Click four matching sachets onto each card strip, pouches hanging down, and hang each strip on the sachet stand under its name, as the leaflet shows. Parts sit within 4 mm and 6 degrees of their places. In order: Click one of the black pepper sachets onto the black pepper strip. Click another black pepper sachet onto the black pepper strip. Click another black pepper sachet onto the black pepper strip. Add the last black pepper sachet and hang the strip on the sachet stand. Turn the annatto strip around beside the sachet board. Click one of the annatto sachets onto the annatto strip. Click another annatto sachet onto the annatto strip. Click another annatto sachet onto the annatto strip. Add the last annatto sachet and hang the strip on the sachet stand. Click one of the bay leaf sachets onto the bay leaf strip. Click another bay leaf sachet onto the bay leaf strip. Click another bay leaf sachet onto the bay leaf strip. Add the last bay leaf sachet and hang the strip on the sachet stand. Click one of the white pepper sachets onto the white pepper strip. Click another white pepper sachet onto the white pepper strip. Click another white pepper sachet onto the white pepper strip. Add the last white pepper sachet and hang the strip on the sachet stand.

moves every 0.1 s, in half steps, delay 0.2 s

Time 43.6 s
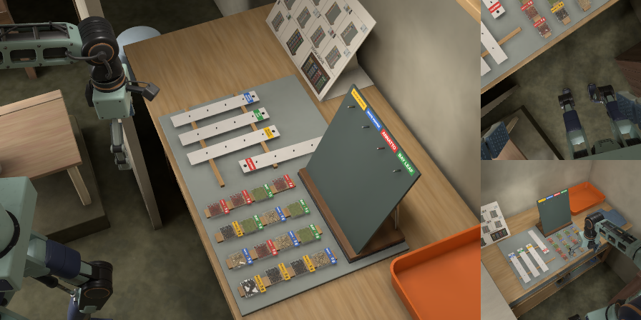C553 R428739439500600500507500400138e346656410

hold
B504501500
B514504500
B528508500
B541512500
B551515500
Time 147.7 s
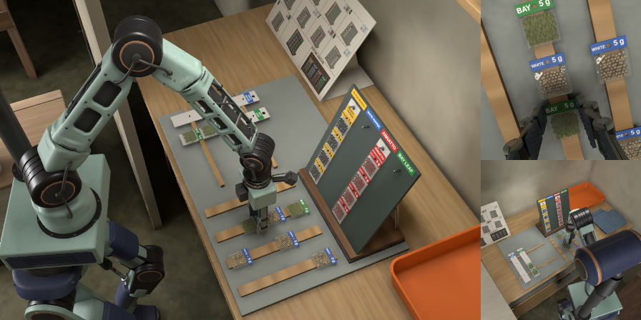C553 R498817435500600500538500407043e443680448

R499498503
R495486513
R491472530
R483472557
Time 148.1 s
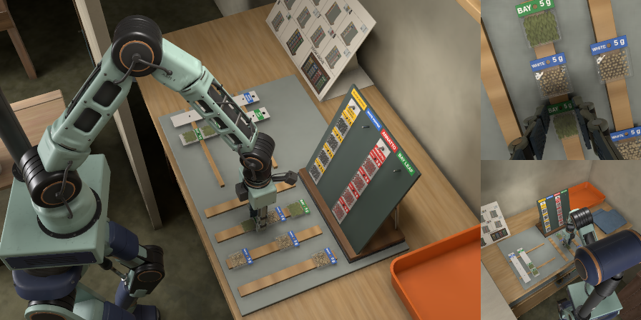C553 R498816435499600500538500407036e443680448

R477478582
R474484596
R475488598e463496544
R476490600502500499500e464500544
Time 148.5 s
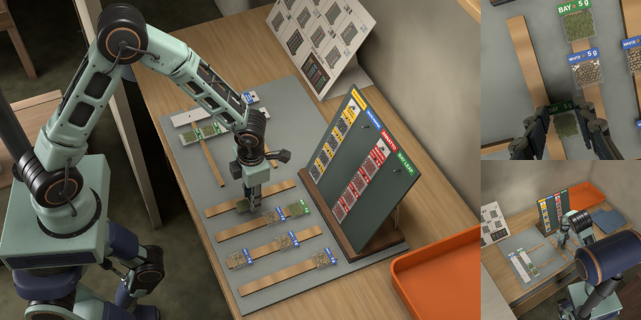C553 R494811449500600500538500407036e436676453

R473494599
R473496599
R475496598
R476498600
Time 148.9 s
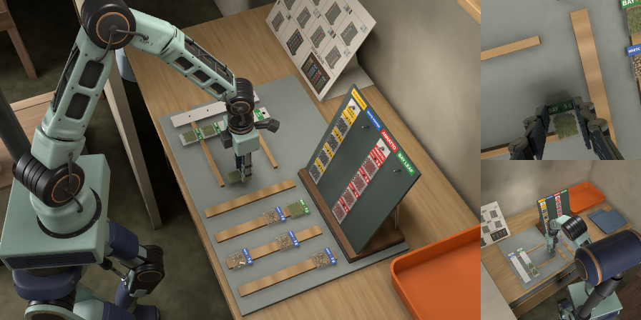C553 R488809471500600500538500407036e428676463

R476498600
R475500598
R474502601e475522543
R476504600e476526545
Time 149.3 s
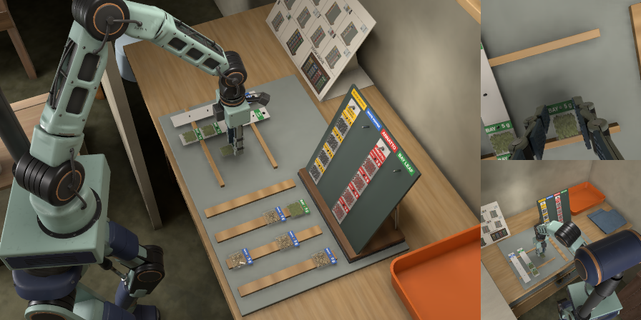C553 R484808493500600500538500407036e422679471

R481508593
R491512569
R498516546
R501512523
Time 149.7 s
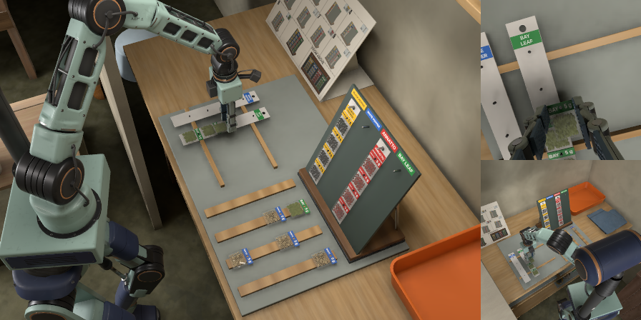C553 R479809514500600500538499407036e418685481

hold
hold
hold
R512502503
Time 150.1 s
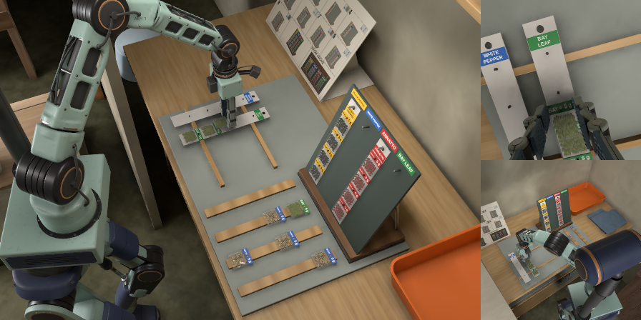C553 R479811519500600500538500407036e419688484

R521506508498500501500
R520508507
R512508503
R507508501
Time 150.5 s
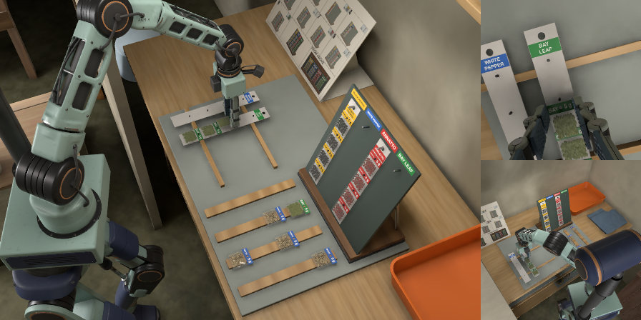C553 R482812520500600499538499407036e420690485

R504512500
R503514501
R502516499
R500520500
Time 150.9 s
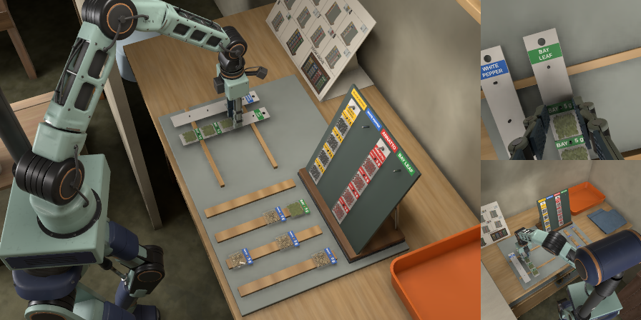C553 R484814520500600499538500407036e422692486

R500528500
R500530500
R500524500
R500508500500500500500
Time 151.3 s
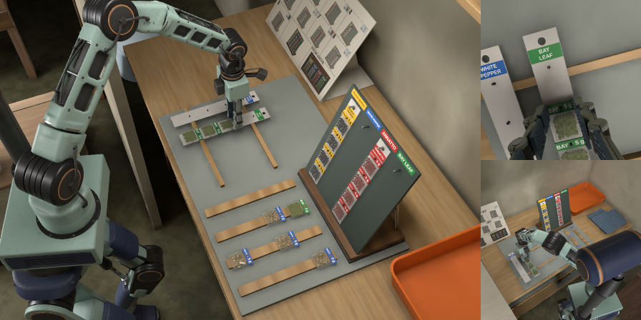C553 R484815520500600500538500407036e423693486

R500492500
R500488500
hold
hold
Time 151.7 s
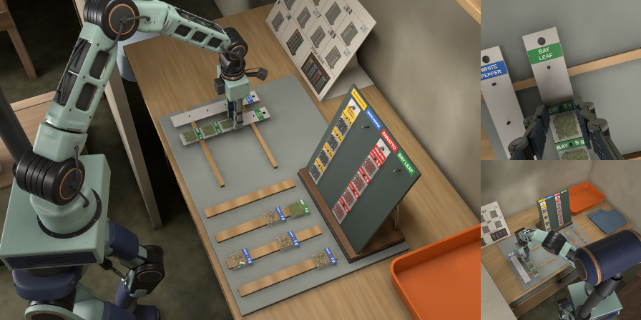C553 R484814520500600500538500407036e423692486

hold
R489502494
R478504490
R482504495
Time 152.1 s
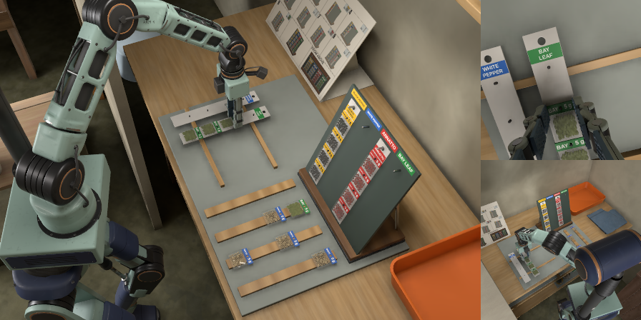C553 R484814520500600500538500407036e422692485

R493502499500500500521
R500502500
hold
hold
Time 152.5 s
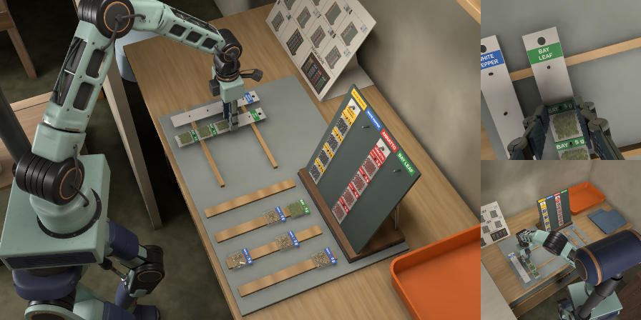C553 R481815519500600500538500407041e421690485

R500496500
R505478496
R511458484
R527456458e501476478
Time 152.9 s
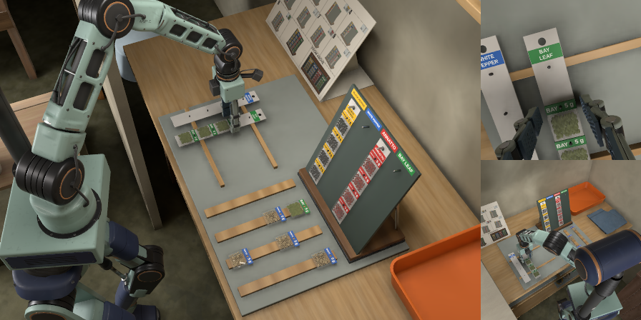C553 R481814519500600500538500407057e421690485

R547462432
R558476416
R561488415
R560496413
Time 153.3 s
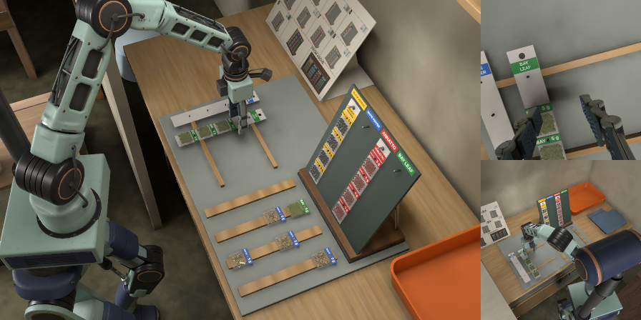C553 R488805508500600500538500407057e422685480

R560500413
R561502410
R561506410
R559508414e541514474
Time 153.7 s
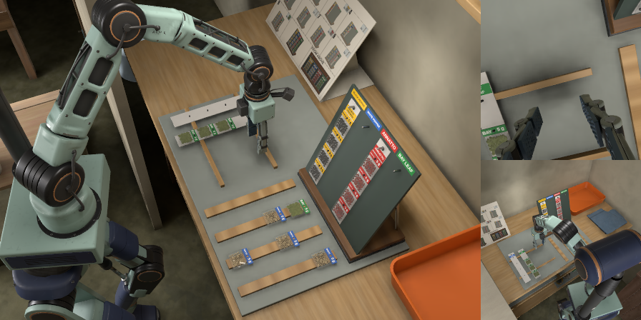C553 R501804488500600500538500407057e430684472

R559510414
R559510414499502498500
R562510412
R559514414
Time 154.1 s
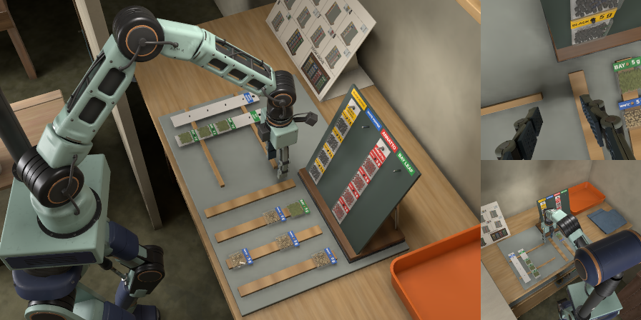C553 R514806469499600500538500407057e440686465

R557518419
R544520435
R531518456
R515510478
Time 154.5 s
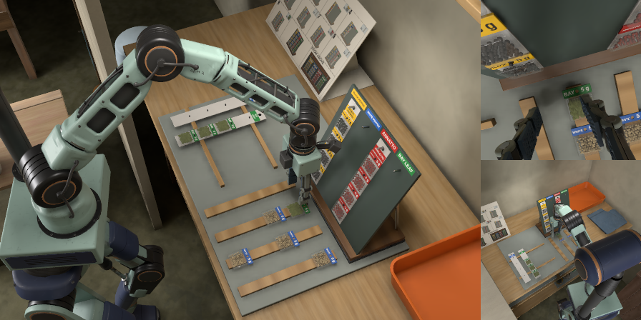C553 R526809450500600500537500407057e451692456

R504504494
hold
hold
hold
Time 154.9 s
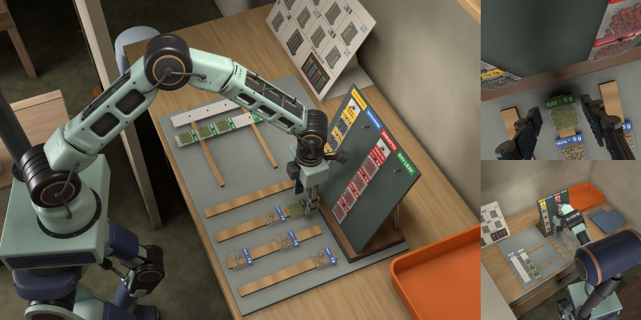C553 R529811446500600500537500407057e455694453

R500512500
R500524500500498500500
R500526500
R500518500e507512506
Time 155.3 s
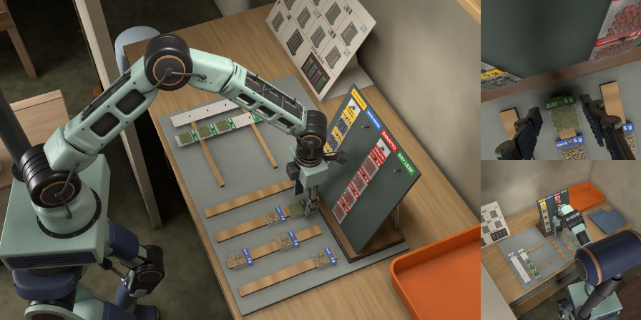C553 R529813446500600500537500407057e455695453

R500510500e503508507
R501504502
hold
R500500500500500500474
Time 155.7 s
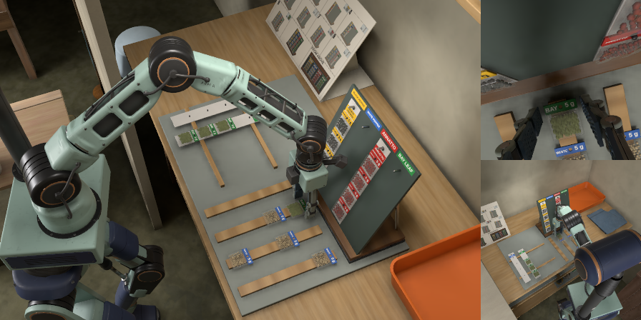C553 R529816446500600500538500408057e456697454

hold
hold
hold
hold
hold
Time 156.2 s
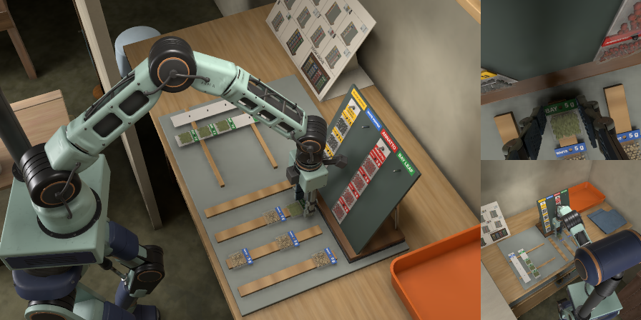C553 R529816446500600500538500408044e457697454

R499500503
R494486511
R485472526
R470470552
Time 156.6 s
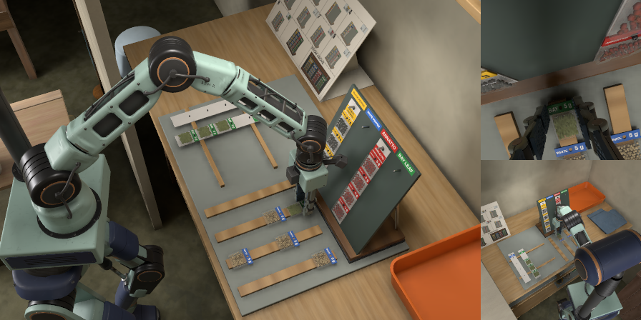C553 R529816446500600500538500407036e456697454

R456478575
R452484586
R449488589
R447492590
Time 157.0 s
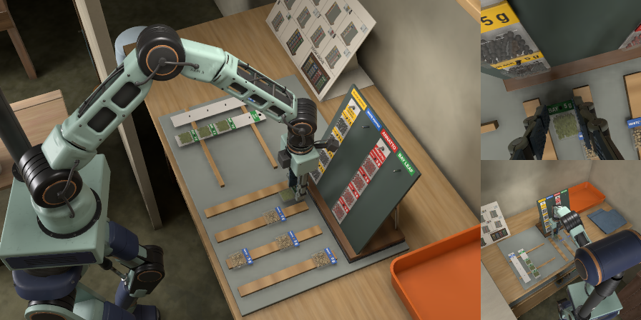C553 R523811457501600500538500407036e450692459

R450494591e459492542
R451496589e462498543
R451496589501500502500
R449496589
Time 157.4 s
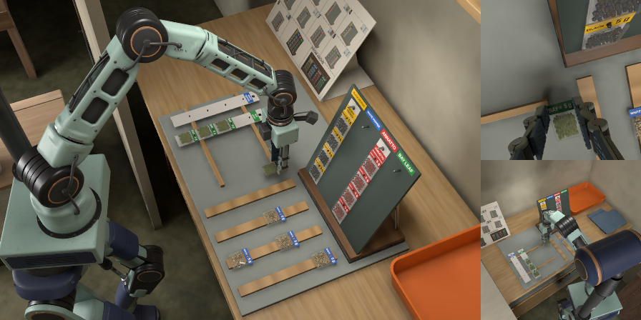C553 R512809477501600500538499407036e440689468

R450498591
R452500590
R452502590
R453504588
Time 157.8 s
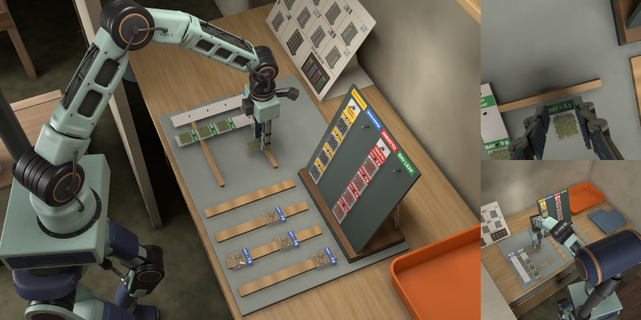C553 R502808497500600500538500407036e432688476

R458506585e471522539
R474512566e482526534
R487518545e497524523
R496512521e502512510
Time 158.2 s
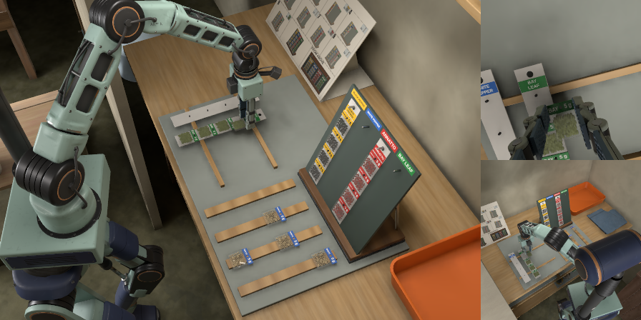C553 R492809517500600500538500407036e426692484

R499504507e503502501
hold
hold
R511504504
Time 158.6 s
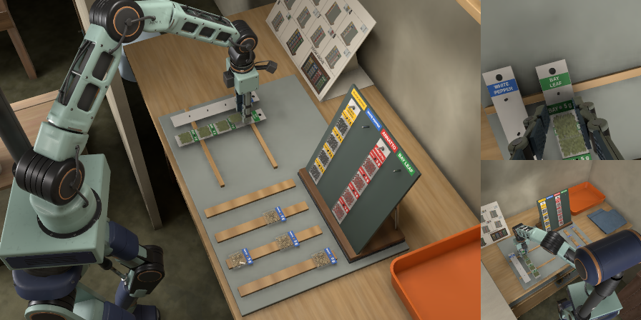C553 R490811523500600500538500407036e425695487

R520506507498502501500
R518508505
R512506503
R507508501
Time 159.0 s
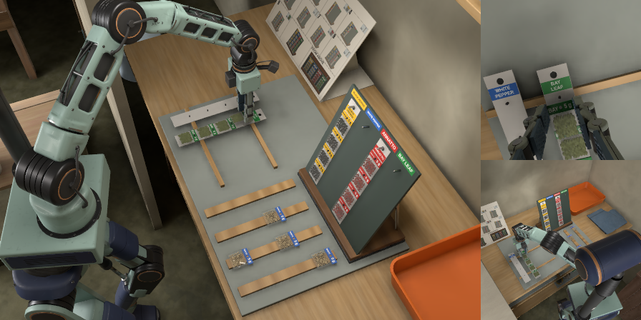C553 R492812524500600499538500407036e427697487

R505512502
R503514501
R502516499
R500520500
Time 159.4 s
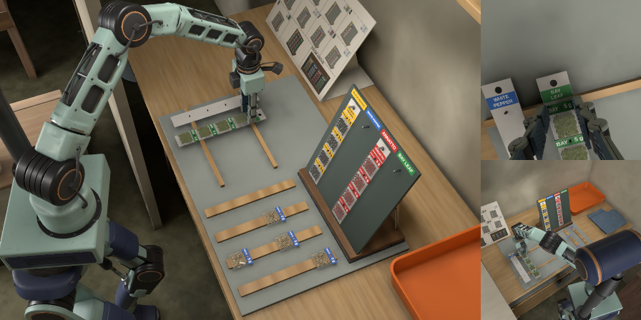C553 R494814524499600499537500407036e428699488

R500528500
R500530500
R502526499
R502510499
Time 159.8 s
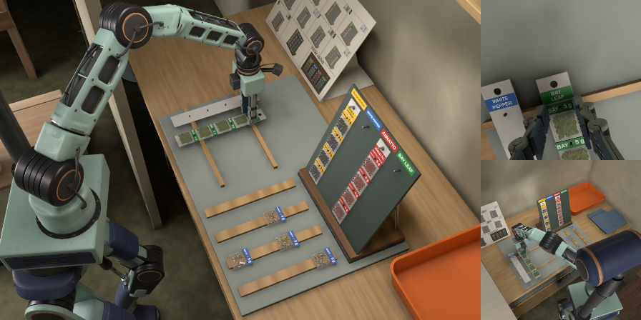C553 R494815524499600499537500407036e429700488

R502494499
R502490499
hold
hold
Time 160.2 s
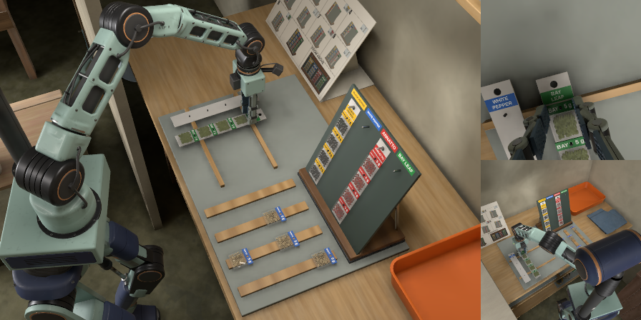C553 R494815524499600499537499407036e429700488

hold
R502476490
R509452476
R521438452
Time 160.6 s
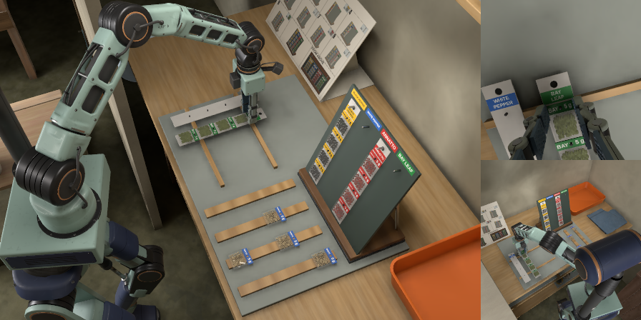C553 R495814524500600499537499407036e429699488

R528436429500500500500
R532436419501500497500e496450456
R534438411502500495500e491450454
R533446410505500487500
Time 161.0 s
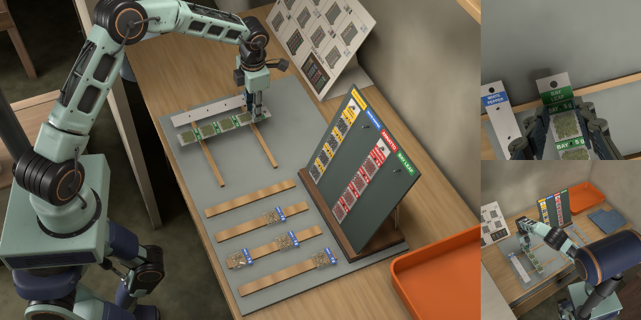C553 R498802514500600500537500407036e428690481

R535450409507500480500
R536450406509500475500
R536452406510500472500
R538454405510500472500
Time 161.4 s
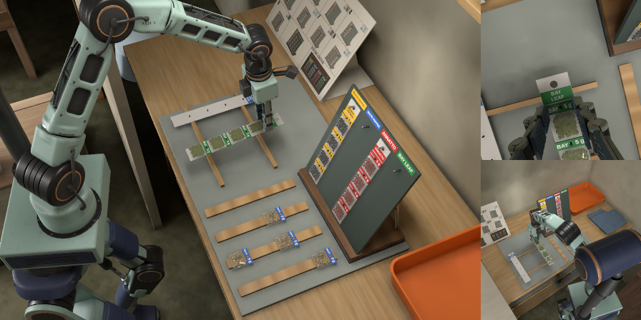C553 R505789494510599504537500407036e424678469

R540456406510500472500
R542456406510500472500
R542458406511500471500
R545458407512500473500
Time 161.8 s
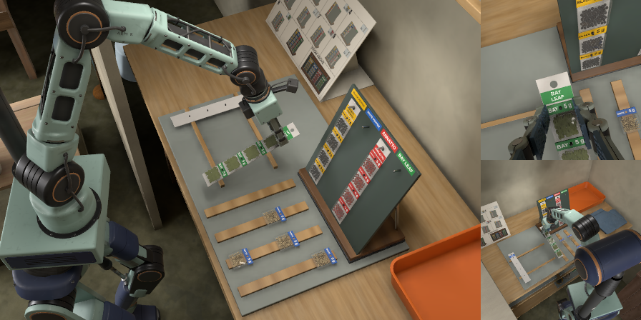C553 R513779473532594512537500407036e418666452

R547460408512500473500
R548460410511500471500e496490436
R550462409510500472500
R554462409510500472500
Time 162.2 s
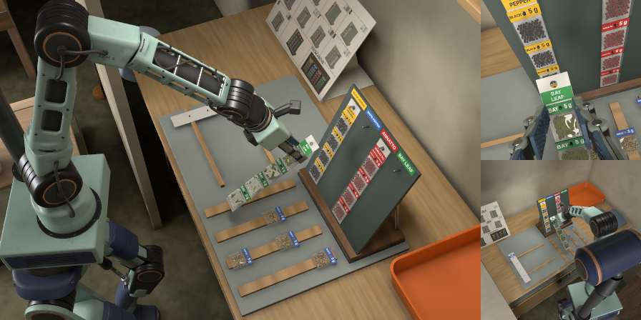C553 R523770453551584520537500407036e416661435

R559466409511500471500
R567466412511500471500
R573470421511500471500
R585482439511500471500
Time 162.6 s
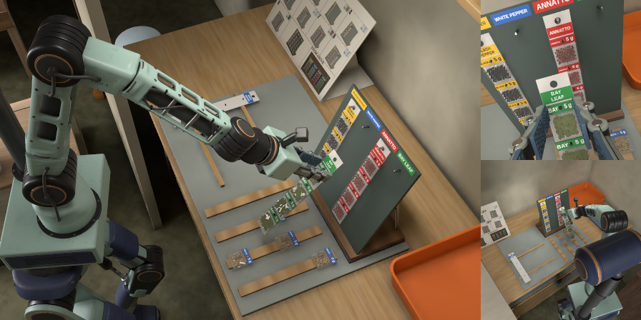C553 R534762433567569527537500407036e418661423

R591494459510502472500
R574506485508502477500
R553512506504502485500
R526510510503500492500
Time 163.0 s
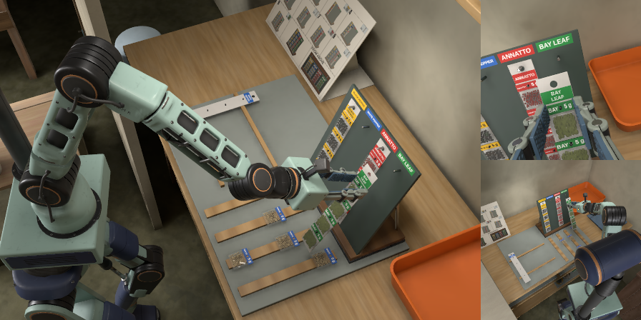C553 R549758419579553531537500407036e431667417

R508504508501500497500
hold
hold
hold
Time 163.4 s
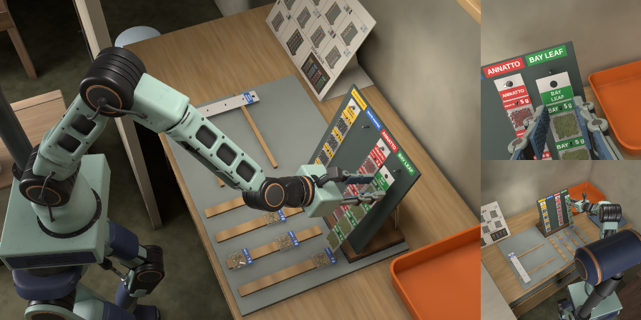C553 R559760419584544532536499407036e438671417

hold
hold
R499500503
hold
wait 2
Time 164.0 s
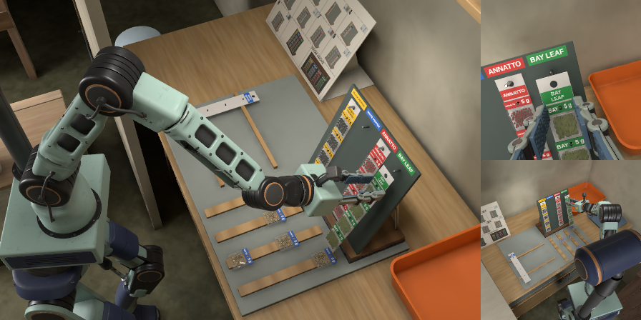C553 R559760419584544532536499407036e438671417

R505494502501500497500
R511488506503500497500
R516492506503500497500
R516500506502500495500
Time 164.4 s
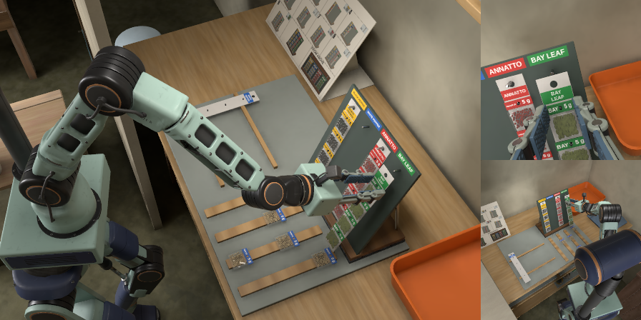C553 R559759420584544532536499407036e438671417

R518506507503500492500
R521510508503500492500
R521510508503500492500
R519510509502500495500
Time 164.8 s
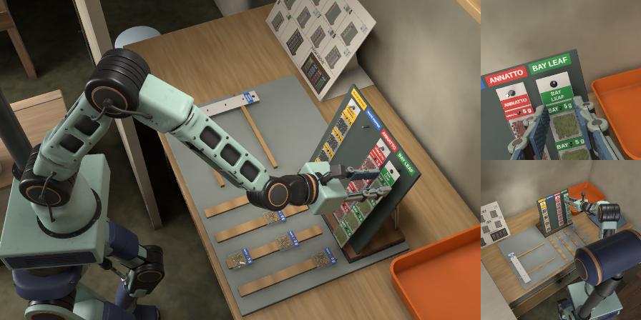C553 R563759421586540533537499407036e440673417

R516508506502500495500
R511506506
R505504502
hold
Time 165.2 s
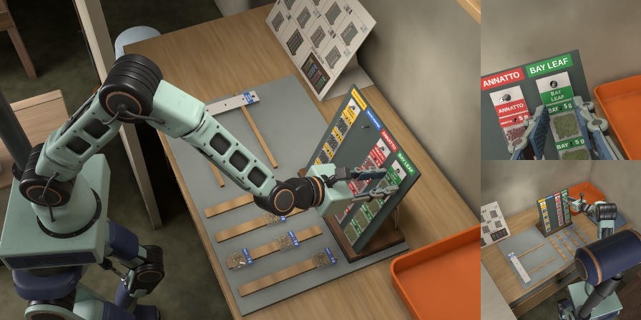C553 R567761423587535534537499407036e445677417

hold
R500500500
R497500499
hold
hold
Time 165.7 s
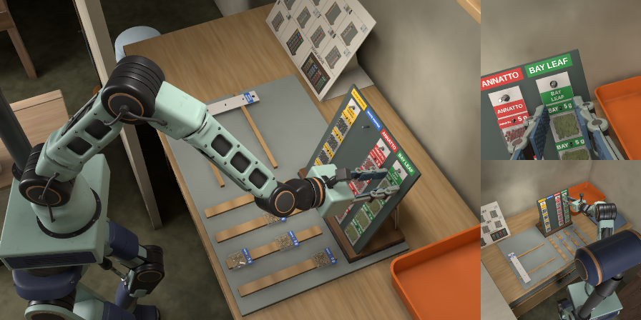C553 R567761423587535534537499407036e445677417

hold
R500500500500500500519
hold
hold
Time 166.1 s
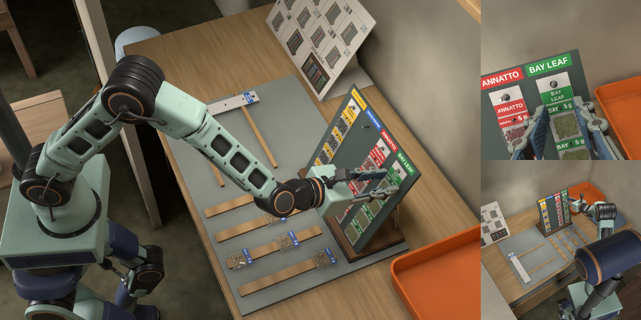C553 R567761423587534534537499407036e445677417

hold
R499500498
R487496495
R476492491499500503500
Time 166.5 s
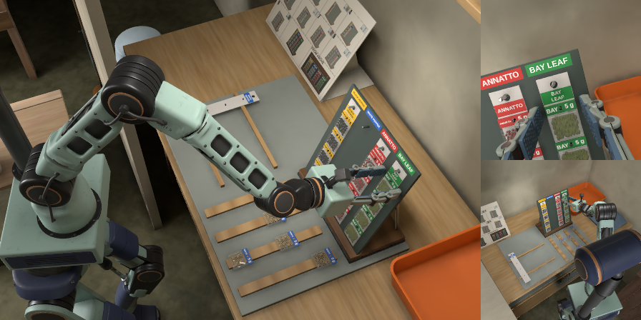C553 R567761423587534534537499407055e445677417

R468496487496500511500
R467508484493500518503
R466526482490500526500
R466544482486500534500
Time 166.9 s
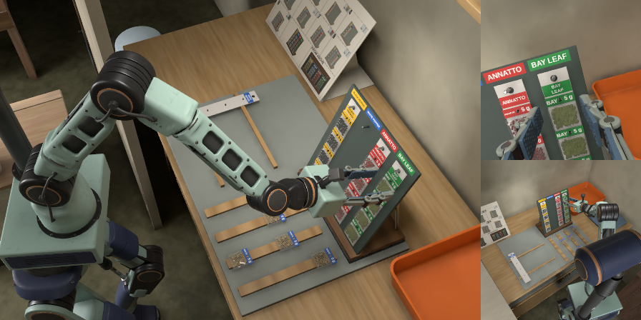C553 R562761421586540533537499407055e442674417

R471552484485500537500
R476554484485500537500e510506518
R477558486485500537500
R477560488485500537500
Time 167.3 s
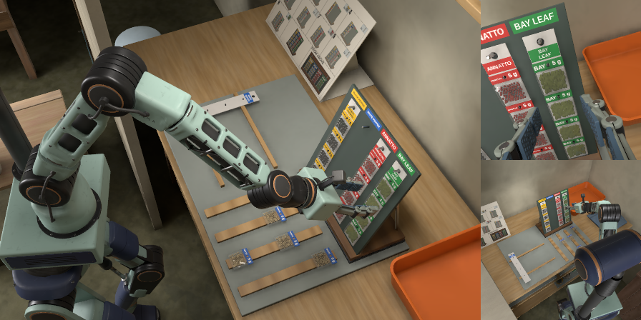C553 R555770417573562529537500407058e438672417

R479560487485500535500
R477562488485500537500
R477564488484500538500
R479564487484500538500
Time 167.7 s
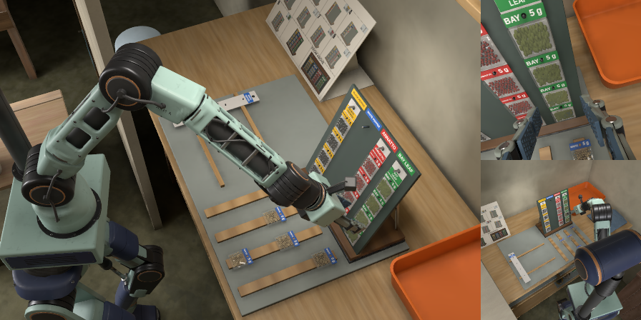C553 R550783414553582521537500407058e444675424

R482562488485500537500
R482562488485500535500
R482566488485500535500
R483564490485502535500e551580528
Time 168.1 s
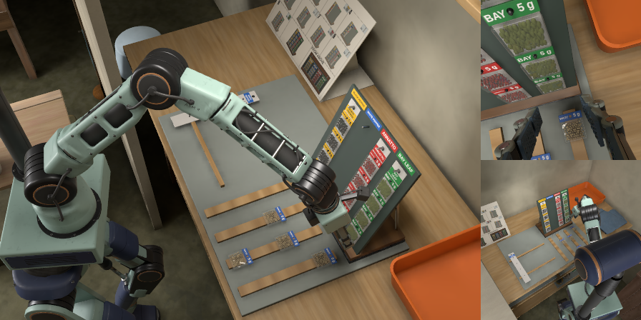C553 R546797412527596511537500407058e454686433

R488556492487502530500e544576522
R494544496492500521500e533562512
R497522497496500511500e518532501
hold
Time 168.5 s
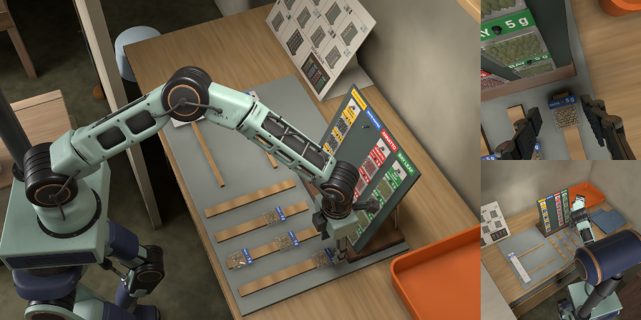C553 R543809410503600501537500407058e465702439

R500498500500500500500
hold
hold
hold
hold
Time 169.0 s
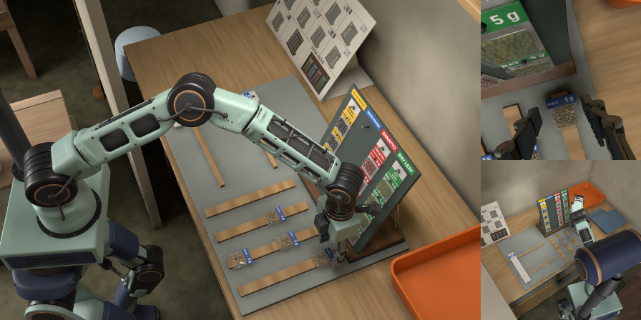C553 R542811410500600500537500407058e467706439

R501512502500498500500
R501524502
R500526500500498500500
R500520500
R500512500
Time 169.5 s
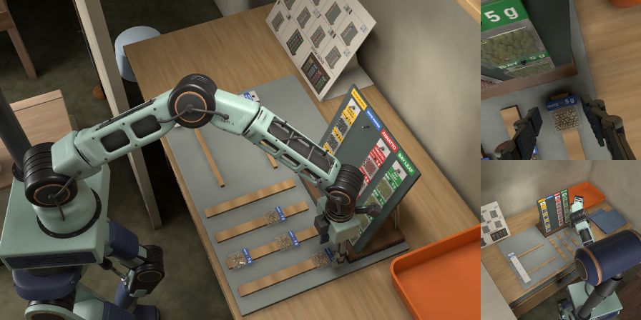C553 R542814410500600500538500407058e468708439

hold
hold
R500500500500500500473
hold
